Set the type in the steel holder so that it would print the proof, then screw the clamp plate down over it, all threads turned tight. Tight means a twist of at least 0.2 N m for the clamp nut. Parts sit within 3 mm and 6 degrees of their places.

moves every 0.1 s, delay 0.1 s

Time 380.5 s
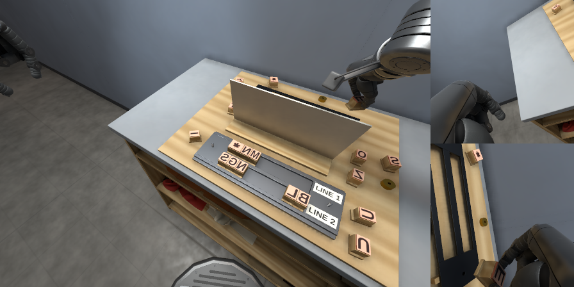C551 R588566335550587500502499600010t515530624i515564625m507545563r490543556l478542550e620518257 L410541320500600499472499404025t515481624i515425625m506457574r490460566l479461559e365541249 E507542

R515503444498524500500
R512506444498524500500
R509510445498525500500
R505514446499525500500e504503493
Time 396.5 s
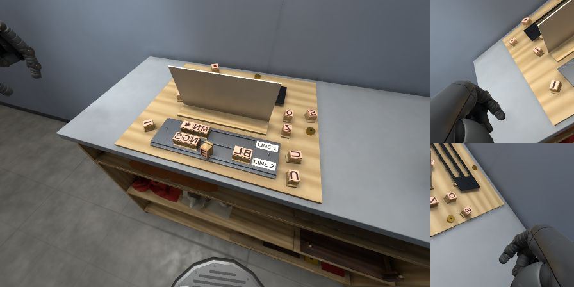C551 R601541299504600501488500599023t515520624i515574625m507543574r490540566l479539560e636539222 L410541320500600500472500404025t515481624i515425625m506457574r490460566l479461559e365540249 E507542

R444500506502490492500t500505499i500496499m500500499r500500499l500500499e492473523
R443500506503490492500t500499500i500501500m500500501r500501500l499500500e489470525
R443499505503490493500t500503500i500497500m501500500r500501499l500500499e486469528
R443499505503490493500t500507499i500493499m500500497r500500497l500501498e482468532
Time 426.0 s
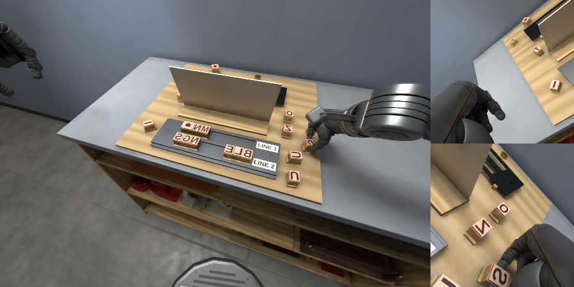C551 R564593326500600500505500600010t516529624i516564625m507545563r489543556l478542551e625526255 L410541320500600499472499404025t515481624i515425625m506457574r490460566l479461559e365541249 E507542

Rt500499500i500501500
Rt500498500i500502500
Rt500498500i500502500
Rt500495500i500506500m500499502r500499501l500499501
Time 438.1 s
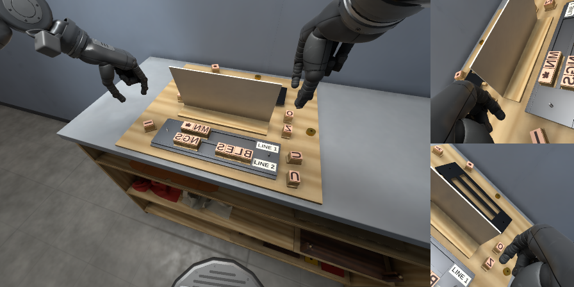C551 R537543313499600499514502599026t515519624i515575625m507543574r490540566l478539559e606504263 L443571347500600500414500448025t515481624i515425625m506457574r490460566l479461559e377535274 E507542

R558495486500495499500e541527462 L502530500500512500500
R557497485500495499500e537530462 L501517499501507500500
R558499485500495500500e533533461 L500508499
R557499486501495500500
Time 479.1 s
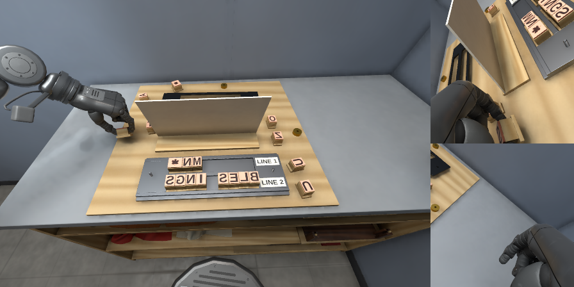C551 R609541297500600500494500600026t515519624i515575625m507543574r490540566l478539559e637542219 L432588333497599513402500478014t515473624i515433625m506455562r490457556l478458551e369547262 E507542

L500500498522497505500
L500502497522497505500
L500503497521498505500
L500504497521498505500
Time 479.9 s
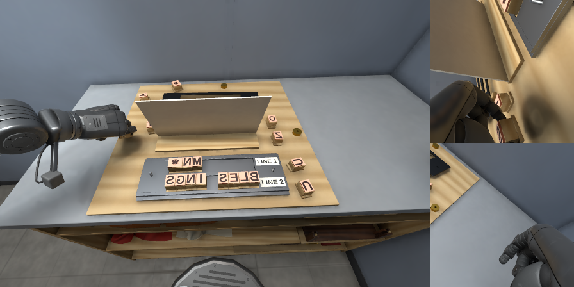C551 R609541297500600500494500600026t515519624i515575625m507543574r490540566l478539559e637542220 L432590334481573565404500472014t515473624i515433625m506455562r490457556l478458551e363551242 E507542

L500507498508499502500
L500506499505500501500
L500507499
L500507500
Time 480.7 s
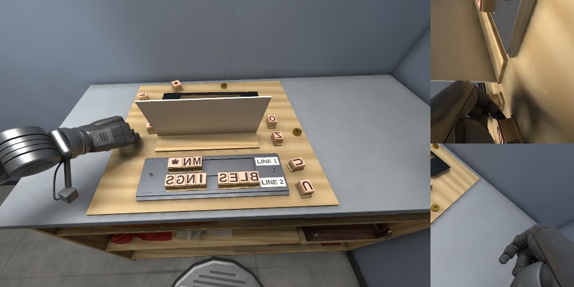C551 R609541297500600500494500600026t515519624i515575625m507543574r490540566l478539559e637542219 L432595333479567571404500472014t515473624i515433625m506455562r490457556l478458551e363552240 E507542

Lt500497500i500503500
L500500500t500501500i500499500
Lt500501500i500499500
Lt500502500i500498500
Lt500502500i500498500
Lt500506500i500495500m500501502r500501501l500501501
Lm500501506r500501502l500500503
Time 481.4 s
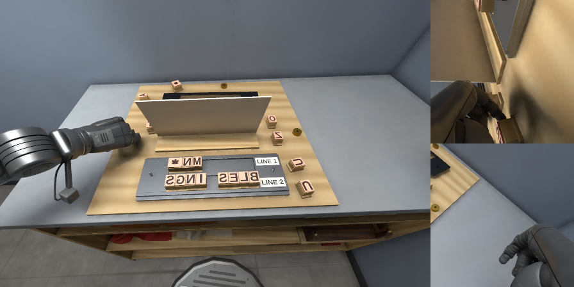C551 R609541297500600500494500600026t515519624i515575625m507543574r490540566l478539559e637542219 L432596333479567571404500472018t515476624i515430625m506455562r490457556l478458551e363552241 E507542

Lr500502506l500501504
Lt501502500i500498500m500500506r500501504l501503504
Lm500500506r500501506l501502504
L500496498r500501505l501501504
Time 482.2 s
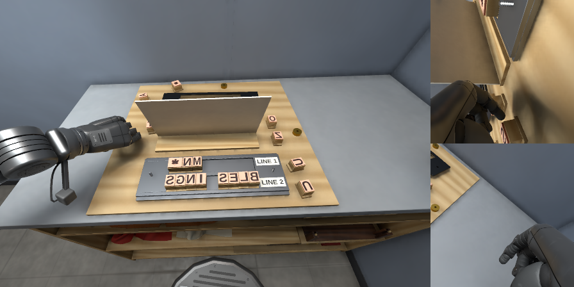C551 R609541297500600500494500600026t515519624i515575625m507543574r490540566l478539559e637542219 L433592331479567571404500472026t515482624i515425625m506456574r490460565l478461559e363552238 E507542

L500495498
hold
hold
hold
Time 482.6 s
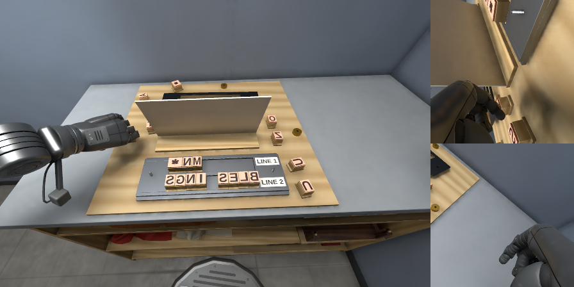C551 R609541297500600500494500600026t515519624i515575625m507543574r490540566l478539559e637542219 L433590330479567571404500472026t515482624i515425625m506456574r490460566l478461560e363552238 E507542

hold
hold
L500500501
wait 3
L499491500500499500500t500499500i500501500
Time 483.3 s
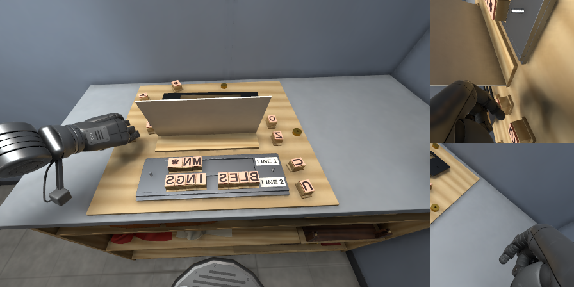C551 R609541297500600500494500600026t515519624i515575625m507543574r490540566l478539559e637542219 L433590330479567571404500472026t515482624i515425625m506456574r490460566l478461560e363552239 E507542

L497482501499495499500
L490477505498485499500
L483477509496475498500
L479475511495468497500
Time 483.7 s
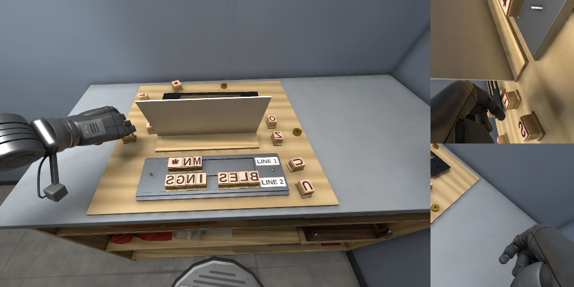C551 R609541297500600501494500600026t515519624i515575625m507543574r490540566l478539559e637542220 L431585331473568568407500463025t515481624i515425625m506456574r490460566l478461560e363551240 E507542

L478474512494465496500
Re499500500 L480473513495464496500e510486539
L482472513496464495500e514482543
L487470513497464495500e518479545
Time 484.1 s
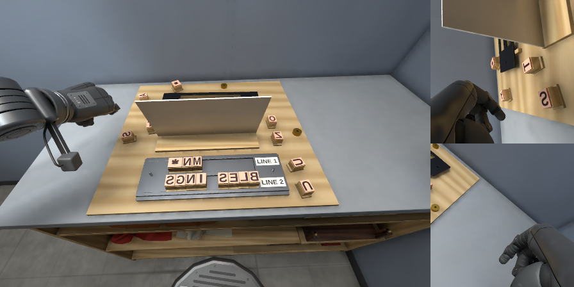C551 R609541297500600501494499600026t515519624i515575625m507543574r490540566l478539559e637543220 L420573335448576540439500421025t515481624i515425625m506456574r490460566l478461560e367546256 E507542

L493471512497464495500e522477547
Re499498499 L501470510498464495500e528472547
L508472508498464494500
L515477506499464494500e537469542
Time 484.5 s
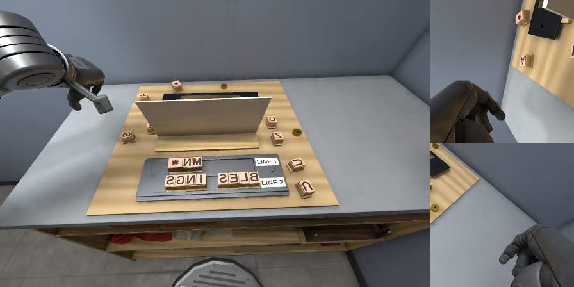C551 R609541298500600500494500600026t515519624i515575625m507543574r490540566l478539559e637542219 L418563338442581513479500402025t515481624i515425625m506456574r490460566l478461560e373539270 E507542

L521483504500464494500e539466536
L524493502501465494500e540457525
L523501500502465494500e539455516
L518509498503464495500e536463512
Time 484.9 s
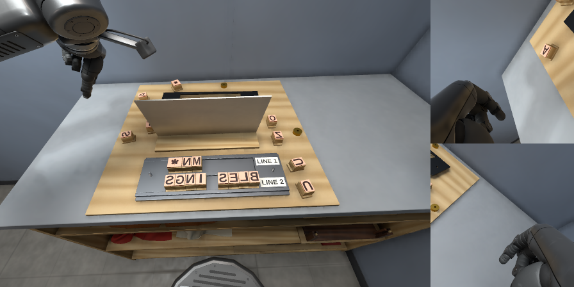C551 R609541297500600500494500600026t515519624i515575625m507543574r490540566l478539559e637542219 L426556339451586484529499404025t515481624i515425625m506456574r490460566l478461560e388524284 E507542

L513516497504464495500e532473510
L508522497505464495500e528480508
L504523498506464495500e525483506
L500523498506464496500e520491507
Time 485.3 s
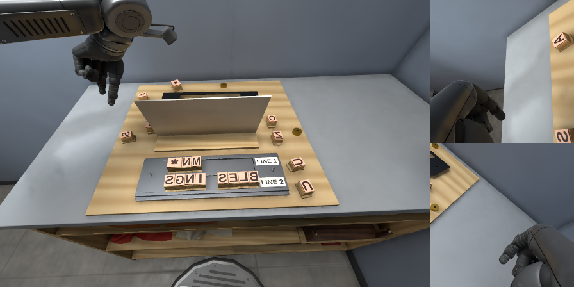C551 R608541297500600500494500600026t515519624i515575625m507543574r490540566l478539559e636542219 L433563337469590468573500431025t515481624i515425625m506456574r490460566l478461560e402511289 E507542

L498523498506464496500e512502509
L496524497506464497500
L494523497506466498500
L494521498507467499500
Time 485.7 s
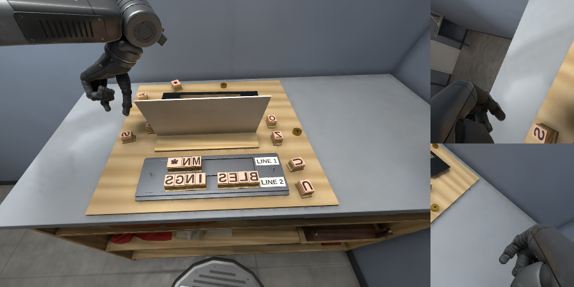C551 R608541297500600500494500600026t515519624i515575625m507543574r490540566l478539559e636542219 L433573337492594466597500476025t515481624i515425625m506456574r490460566l478461560e407511292 E507542

L494519498506469500500
L496514498505475501500
L497510498503482501500e501503502
L498505498502490500500e501499500
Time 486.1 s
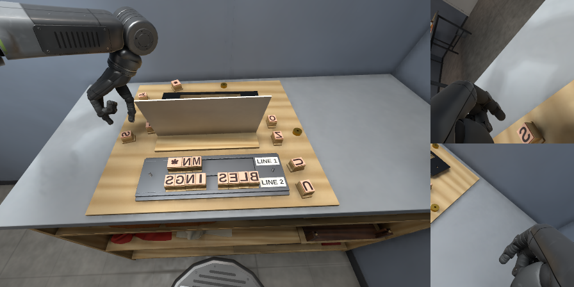C551 R609541297500600500494500600026t515519624i515575625m507543574r490540566l478539559e637542219 L432581336505596474598500522025t515481624i515425625m506456574r490460566l478461560e407517295 E507542

hold
hold
hold
L499499500
L499500500
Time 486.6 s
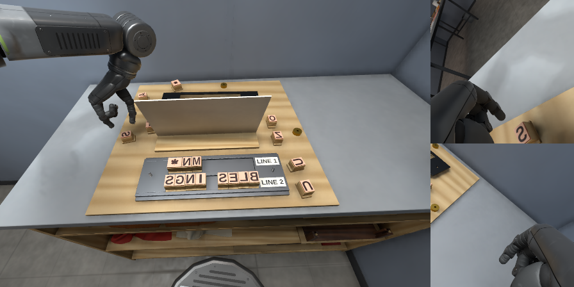C551 R609541297500600500494500600026t515519624i515575625m507543574r490540566l478539559e637542219 L432582336507597475596500528025t515481624i515425625m506456574r490460566l478461560e407517295 E507542

L498507499
L497516498
L497520496
L498519496
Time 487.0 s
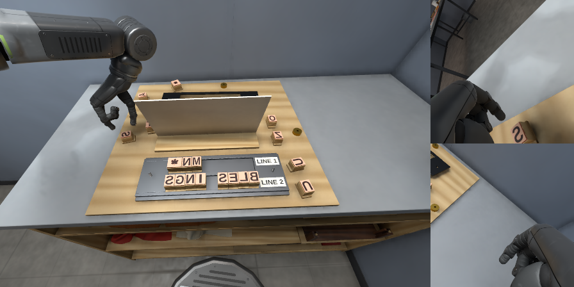C551 R609541297500600500494500600026t515519624i515575625m507543574r490540566l478539559e636542219 L432586336507597475596500527025t515481624i515425625m506456574r490460566l478461560e407518296 E507542

L499515496
L499511496t500498500i500502500
L499506498t500497500i500503500
L499503499t500493499i500507499m500500498r500500498l501500498
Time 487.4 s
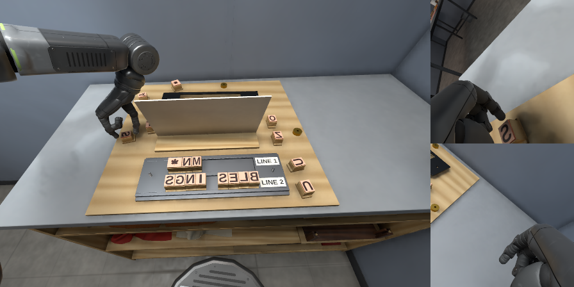C551 R608541297500600500494500600026t515519624i515575625m507543574r490540566l478539559e637542219 L432592335507597475596500527025t515481624i515426625m506456574r490460566l478461560e406521296 E507542

Lt500496500i500504500m500500501r500500501l501500500
Lt500497500i500504500r500500501
Lt500498501i500503501r500500501l500500501
Lt500497500i500504500
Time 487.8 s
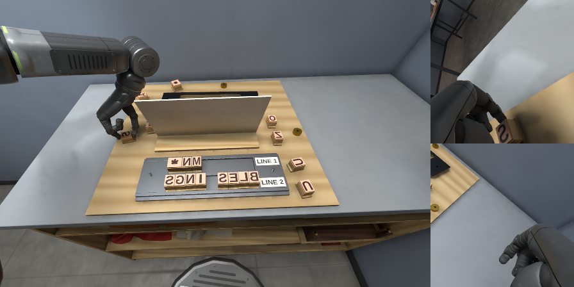C551 R609541297500600500494500600026t515519624i515575625m507543574r490540566l478539559e637542219 L431593335507597475596500527017t515475624i515431625m507456574r490460566l479461559e406522297 E507542

Lt500498499i500502499
Lt500494498i501506498m500500498r500500498l500500498
Lt500490497i501510497m500500497r500500497l501500497
Lm500500497r500500497
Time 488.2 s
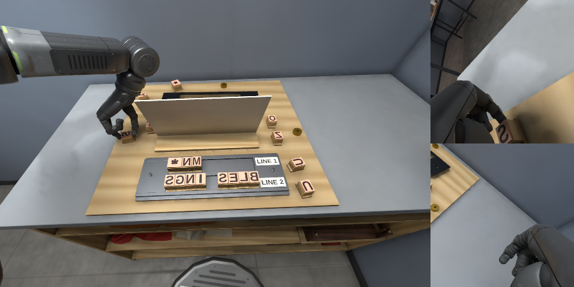C551 R609541297500600500494500600026t515519624i515575625m507543574r490540566l478539559e637542219 L431593335507597475596500527015t515474624i515433625m507456574r490460566l479461559e406522297 E507542

Lt501490498i501510498m500500497r500500497l501499497
Lm500500497r500500497
L499498499m500500497r500500497l500500498
L499495499m500500497r500500497l500500498
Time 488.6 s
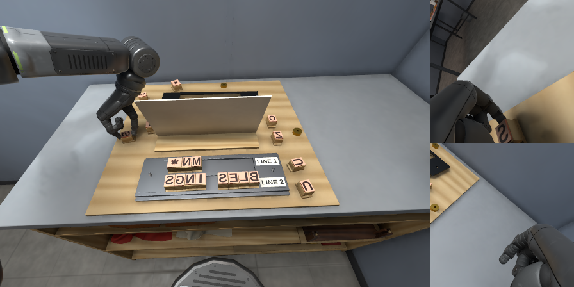C551 R608541297500600500494500600026t515519624i515575625m507543574r490540566l478539559e637542219 L432593335507597475596500527014t515474624i515433625m507456570r490460562l479460555e406522297 E507542

L499487499
L500479498500501500500m500500497r500499497l500499498
L500473494501505500500
L500471488502510500500m500500497l500499498
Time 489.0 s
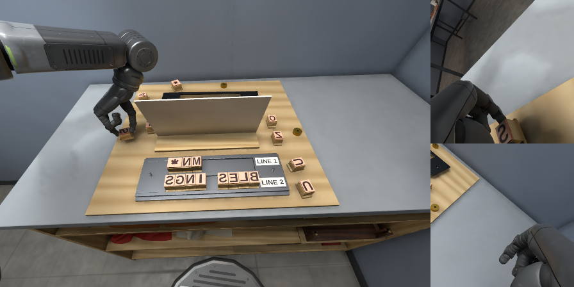C551 R608541297500600500494500600026t515519624i515575625m507543574r490540566l478539559e637542219 L432589334507597475596500527014t515474624i515433625m507456567r490460558l479460553e405520296 E507542

L500474476503516500500r499499499
L500480465503522501500e480483476
L505485459504525500500m500499499r500499499l500499499e482485476
L513490460504526500500
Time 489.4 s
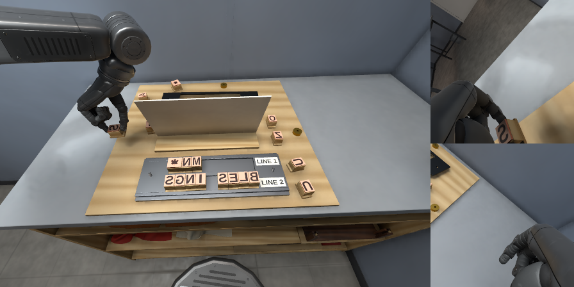C551 R609541297500600500494500600026t515519624i515575625m507543574r490540566l478539559e637542219 L432579326501598478600500505014t515474624i515433625m507456564r490459557l478459551e399513288 E507542

L524494465503526499500
L532496472503526499500r499499500
L537498478503526499500
L540499481503526498500
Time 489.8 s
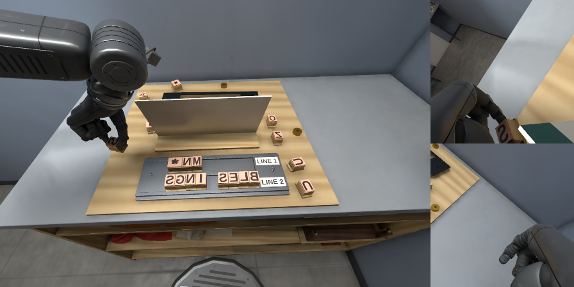C551 R609541297500600500494500600026t515519624i515575625m507543574r490540566l478539559e637542219 L441576312495599485595500469014t515473624i515433625m507455563r490458556l478458551e398509283 E507542

L541499484503526497500e523486506
L541498486503526497500
L541498487502526497500
L541499487502526496500
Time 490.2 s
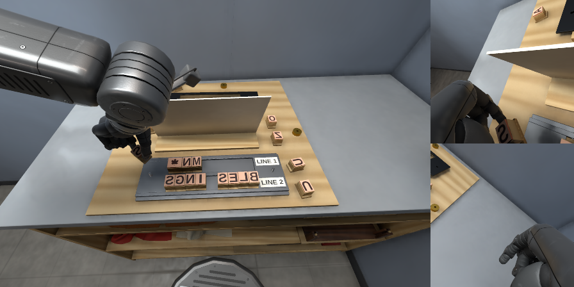C551 R608541297500600500494500600026t515519624i515575625m507543574r490540566l478539559e636542219 L458576306492599492577501436014t515473624i515433625m507455563r489457556l478458551e407503286 E507542

L541500488502526496500
L540500489502526496500
L540500489502526496500e521496506
L540501489501526495500e519498505
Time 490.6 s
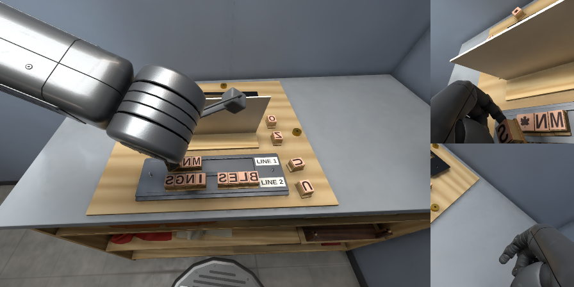C551 R608541297500600500494500600026t515519624i515575625m507543574r490540566l478539559e636542219 L475576301495600497548500412014t515473624i515433625m507455563r489457556l478458551e416501290 E507542

L538505489501525495500
L534508491500523496500
L523512494500517497500
L511514497500510497500
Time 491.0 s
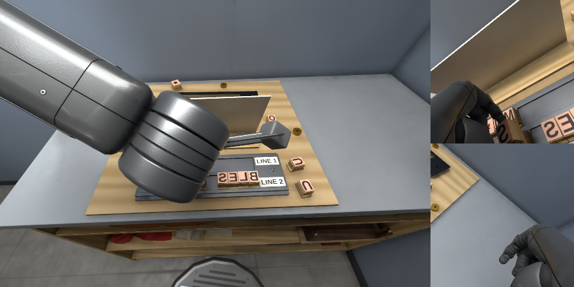C551 R608541297500600500494500600026t515519624i515575625m507543574r490540566l478539559e636542219 L492578297500600500514500401014t515473624i515433625m507455563r489457556l478458551e424501293 E507542

L503510498
L499503499500501499500
hold
hold
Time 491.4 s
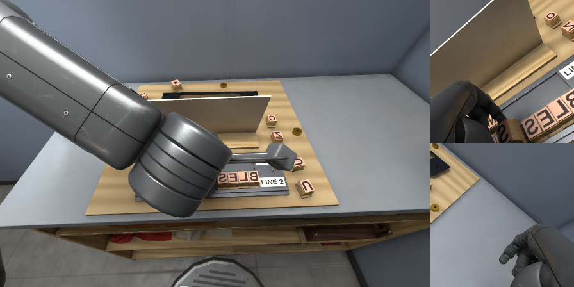C551 R608541297500600500494500600026t515519624i515575625m507543574r490540566l478539559e636542219 L495582296502600500505500400014t515473624i515433625m507455563r489457556l478458551e426504295 E507542

hold
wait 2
L498499500
hold
hold
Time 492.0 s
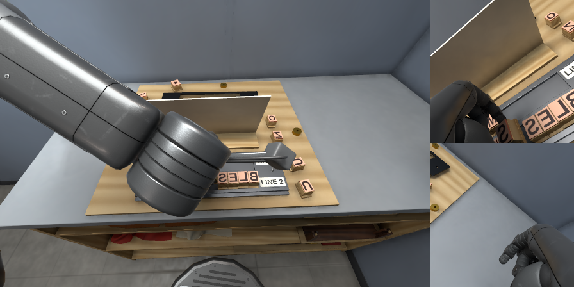C551 R608541297500600500494500600026t515519624i515575625m507543574r490540566l478539559e636542219 L495582297502600500505500400014t515473624i515433625m507455563r489457556l478458551e425504295 E507542

hold
L499502500
L499505500
L499506500
L499505500
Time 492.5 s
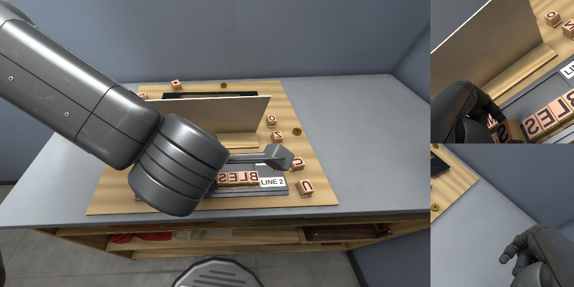C551 R608541297500600500494500600026t515519624i515575625m507543574r490540566l478539559e636542219 L495583297502600500505500400014t515473624i515433625m507455563r489457556l478458551e426505296 E507542

hold
L497501499
L496500499
L495500499
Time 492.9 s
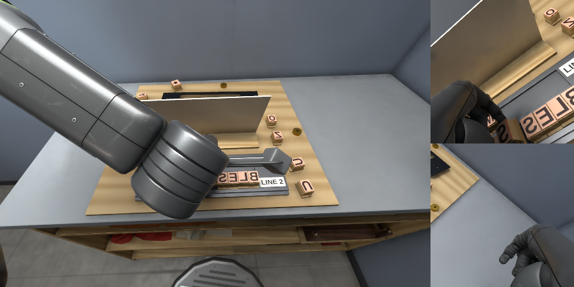C551 R608541297500600500494500600026t515519624i515575625m507543574r490540566l478539559e636542219 L494584297502600500505500400014t515473624i515433625m507455563r489457556l478458551e426505297 E507542

L497500500499500502500
L499501500498501504500
L502502501496501507500
L504504502494501510500
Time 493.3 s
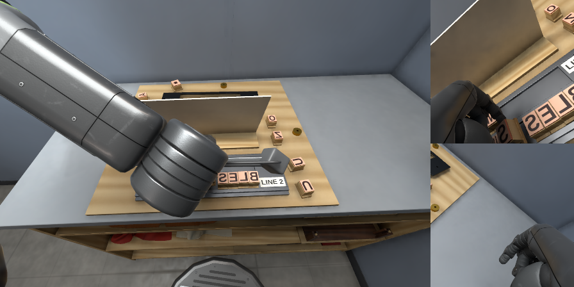C551 R608541297500600500494500600026t515519624i515575625m507543574r490540566l478539559e636542219 L494585297499600498504498400014t515474624i515433625m507455563r489457556l478458551e426506297 E507542

L505506503492501512500
L505507503491501513500
L504508503492501512500e524502504
L503509502494500509500
